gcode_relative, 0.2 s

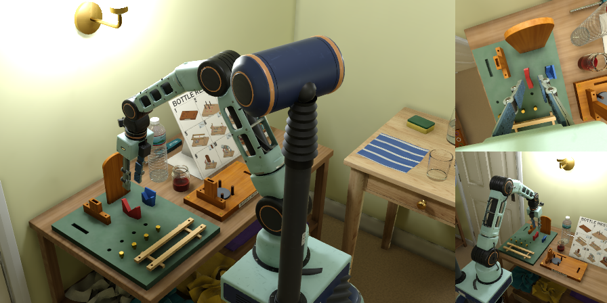R 579 3 932, 21 -1 -98, 0 -100 0, 36. Base. Camera -569 975 1964, 53 -66 -53, -78 -62 0

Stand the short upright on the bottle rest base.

G91 G1 X29.9 Y36.1 Z0.1
